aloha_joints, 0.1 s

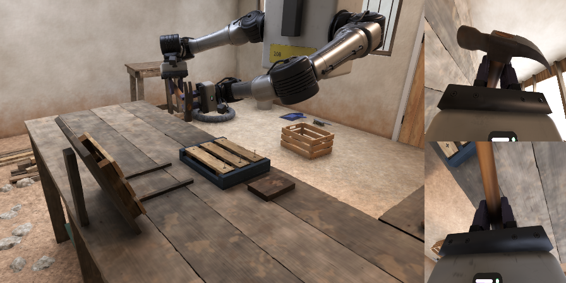R joints 49 63 -50 125 -98 82 -15, 430 -259 206, 12 33 -94, 93 -36 0, 24. L joints 77 7 -110 111 -14 -86 15, 491 -112 205, 93 -35 -14, 13 -4 99, 24. Torso joints 383. Base. Camera 1048 726 493, -57 -72 -40, -78 63 -1
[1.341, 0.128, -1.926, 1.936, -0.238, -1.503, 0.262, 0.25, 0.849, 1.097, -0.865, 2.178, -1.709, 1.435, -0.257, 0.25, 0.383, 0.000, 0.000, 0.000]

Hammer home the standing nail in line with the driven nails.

[1.346, 0.128, -1.920, 1.958, -0.223, -1.530, 0.243, 0.00, 0.854, 1.096, -0.862, 2.178, -1.690, 1.442, -0.271, 0.01, 0.383, 0.000, 0.000, 0.000]
